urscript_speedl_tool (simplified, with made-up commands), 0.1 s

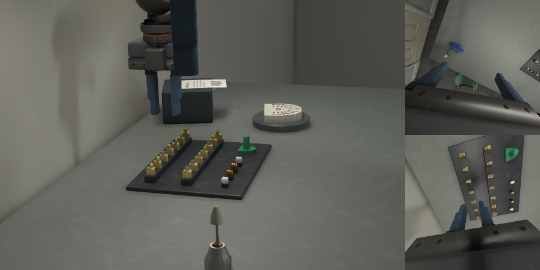R -76 323 1153, 0 100 0, 96 0 -28, 28. L -19 119 627, 0 100 0, -1 0 100, 110. Base. Camera 437, -1 31 95, 100 4 0

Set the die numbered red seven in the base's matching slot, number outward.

right: speedl(in_tool([-0.024, -0.001, 0.030, 0.00, 0.00, 0.00]), a=5)
right: rq_move(189)
left: speedl(in_tool([0.000, 0.000, 0.000, 0.00, 0.00, 0.00]), a=5)
left: rq_move(0)
set_base([0.000, 0.000, 0.00])
